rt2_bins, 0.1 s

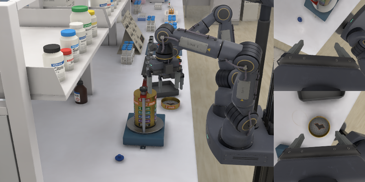R 366 -213 108, -1 0 -100, -93 -37 1, 110. L 396 280 337, 0 0 -100, -88 -48 0, 110. Base. Camera 365 1584 937, 10 -90 -43, -99 -10 -1

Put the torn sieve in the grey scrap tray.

0 128 128 118 129 128 134 0 128 128 128 128 128 128 0 128 128 128
